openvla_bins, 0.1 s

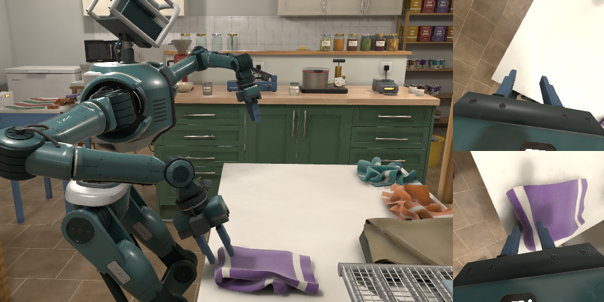R -13 225 902, 42 88 24, 91 -39 -16, 35. L 107 -119 1522, 25 93 26, 28 18 -94, 49. Base. Camera 1312, 0 -96 -28

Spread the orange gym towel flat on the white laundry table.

126 123 127 128 126 133 89 128 128 128 128 128 128 114 128 128 128
